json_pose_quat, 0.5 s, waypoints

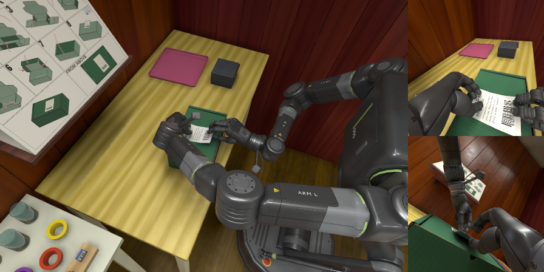R 494 1 115, 87 -2 -50, 50 0 87, 17, tips 15 31 124, 24 63 125, 6 62 125, -10 40 66, -21 39 59. L 591 9 101, -32 -39 -87, -72 69 -5, 13, tips 15 -32 124, 24 -61 125, 6 -59 125, -10 -40 66, -21 -39 60. Base. Camera 351 527 852, 19 -55 -81, -93 -37 4
{"right": {"position": [0.494, 0.001, 0.115], "rotation": [0.359, 0.617, 0.608, 0.347], "gripper": 0.017, "thumb": [0.015, 0.031, 0.124], "index": [0.024, 0.063, 0.125], "middle": [0.006, 0.062, 0.125], "ring": [-0.010, 0.040, 0.066], "little": [-0.021, 0.039, 0.059]}, "left": {"position": [0.591, 0.009, 0.101], "rotation": [0.229, 0.372, -0.891, 0.121], "gripper": 0.013, "thumb": [0.015, -0.032, 0.124], "index": [0.024, -0.061, 0.125], "middle": [0.006, -0.059, 0.125], "ring": [-0.010, -0.040, 0.066], "little": [-0.021, -0.039, 0.060]}, "base": [0.000, 0.000, 0.000]}

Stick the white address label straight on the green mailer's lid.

{"right": {"position": [0.480, 0.000, 0.116], "rotation": [0.359, 0.618, 0.608, 0.347], "thumb": [0.015, 0.030, 0.124], "index": [0.024, 0.062, 0.125], "ring": [-0.010, 0.040, 0.065]}, "left": {"position": [0.590, 0.009, 0.094], "rotation": [0.231, 0.377, -0.889, 0.119], "gripper": 0.022, "middle": [0.006, -0.077, 0.131], "ring": [-0.010, -0.040, 0.067], "little": [-0.021, -0.039, 0.059]}, "base": [0.000, 0.000, -0.001]}
